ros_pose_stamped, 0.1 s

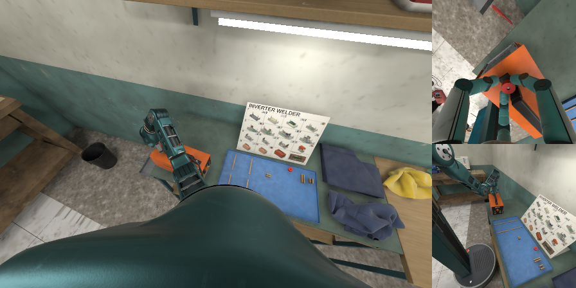R 433 382 148, 0 0 -100, 19 -98 0, 26, tips 0 -20 151, 19 11 152, -20 11 152. Base. Camera 99 14 804, 53 10 -84, 19 -98 0
pose: {position: {x: 0.4334, y: 0.3817, z: 0.1482}, orientation: {x: 0.995, y: 0.096, z: 0.000, w: 0.000}}
gripper: {position: 0.0263}
thumb: {thumb_x: 0.0000, thumb_y: -0.0196, thumb_z: 0.1508}
index: {index_x: 0.0189, index_y: 0.0109, index_z: 0.1521}
middle: {middle_x: -0.0199, middle_y: 0.0115, middle_z: 0.1516}
base: {forward: 0.0000, left: 0.0000, turn_left: 0.000}

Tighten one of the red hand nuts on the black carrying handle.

pose: {position: {x: 0.4375, y: 0.3816, z: 0.1481}, orientation: {x: 0.991, y: -0.135, z: 0.000, w: 0.000}}
gripper: {position: 0.0098}
thumb: {thumb_x: 0.0000, thumb_y: -0.0126, thumb_z: 0.1478}
index: {index_x: 0.0080, index_y: 0.0049, index_z: 0.1461}
middle: {middle_x: -0.0088, middle_y: 0.0055, middle_z: 0.1466}
